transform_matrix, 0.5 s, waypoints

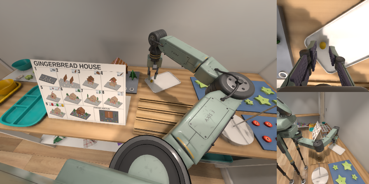R 748 34 904, 0 0 -100, 12 -99 0, 28. Base. Head 13 50. Camera 231 17 1341, 63 14 -77, 22 -98 0
matrix: 0.993 0.117 0.002 0.748 0.117 -0.993 -0.003 0.034 0.002 0.004 -1.000 0.904; gripper: 0.028
base: 0.000 0.000 0.000
head: 0.220 0.872

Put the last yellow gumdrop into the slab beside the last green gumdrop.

matrix: 0.993 0.117 0.003 0.747 0.117 -0.993 -0.003 0.034 0.002 0.004 -1.000 0.880
